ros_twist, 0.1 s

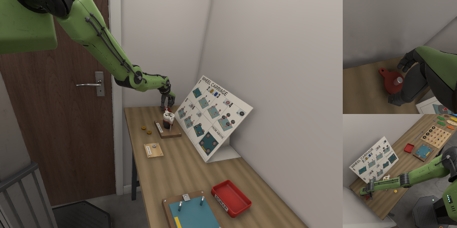R 669 -239 28, 0 0 -100, 98 -18 0, 66, tips 15 6 124, 24 87 126, 6 87 125, -10 40 66. Base. Camera -287 -607 533, 83 28 -47, 38 -92 12

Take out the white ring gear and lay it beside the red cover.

twist: {linear: {x: -0.005, y: 0.003, z: 0.149}, angular: {x: 0.00, y: -0.01, z: -0.04}}
gripper: {position: 0.067}
thumb: {thumb_x: 0.000, thumb_y: 0.000, thumb_z: 0.000}
index: {index_x: 0.000, index_y: 0.000, index_z: 0.000}
middle: {middle_x: 0.000, middle_y: 0.000, middle_z: 0.000}
ring: {ring_x: 0.000, ring_y: 0.000, ring_z: 0.000}
cmd_vel: {linear: {x: 0.000, y: 0.000}, angular: {z: 0.00}}
